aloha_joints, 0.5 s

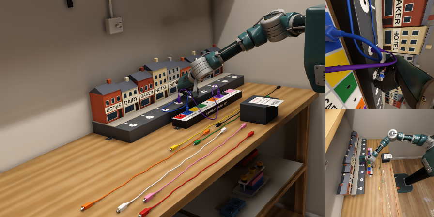R joints 86 28 -116 69 33 -59 43, 732 -241 66, 16 -70 -70, 97 25 -2, 15, tips 15 26 124, 15 68 126, 6 43 74, -10 40 66, -22 40 58. Torso joints 693. Base. Camera -221 1047 550, 62 -71 -32, -77 -64 -8
[1.498, 0.487, -2.023, 1.203, 0.572, -1.034, 0.751, 0.16, 0.015, 0.026, 0.124, 0.015, 0.068, 0.126, 0.006, 0.043, 0.074, -0.010, 0.040, 0.066, -0.022, 0.040, 0.058, 0.693, 0.000, 0.000, 0.000]

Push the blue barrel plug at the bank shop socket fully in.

[1.579, 0.557, -1.956, 1.292, 0.677, -1.035, 0.659, 0.15, 0.015, 0.027, 0.124, 0.014, 0.067, 0.126, 0.006, 0.043, 0.074, -0.010, 0.040, 0.065, -0.021, 0.039, 0.060, 0.693, 0.000, 0.000, 0.000]
